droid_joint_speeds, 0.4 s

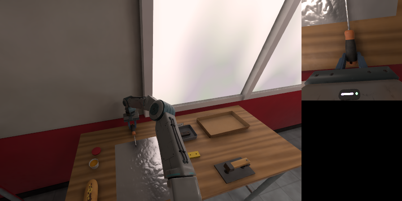R joints 12 71 41 58 -41 70 27, 709 60 37, -11 -1 -99, 5 100 -1, 33. Torso joints 600. Base. Camera 8 125 769, 78 -24 -57, -29 -96 0

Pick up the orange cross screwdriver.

[0.31, -0.44, 0.13, 0.49, 0.02, -0.06, 0.03, 1.00, -0.002, 0.000, 0.000, 0.000]
